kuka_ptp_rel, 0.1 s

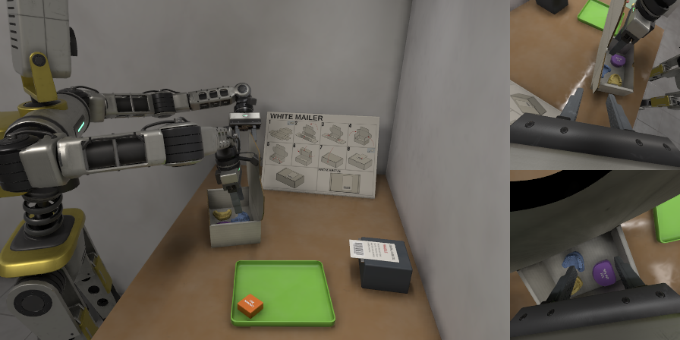R joints 95 6 -109 78 87 -72 87, 505 2 103, 19 -5 -98, -25 -97 0, 69. L joints 78 33 -60 40 108 -97 -85, 578 232 194, -7 -66 -75, -100 7 3, 43. Torso joints 469. Base. Camera 336 -946 641, 21 89 -41, 97 -23 -1

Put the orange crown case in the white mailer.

R: PTP_REL {A1 0.87, A2 4.30, A3 -1.05, A4 4.38, A5 -0.82, A6 0.38, A7 3.30}
R: GRIP(65.7)
L: PTP_REL {A1 0.01, A2 -0.06, A3 -0.02, A4 -0.04, A5 -0.03, A6 0.02, A7 0.02}
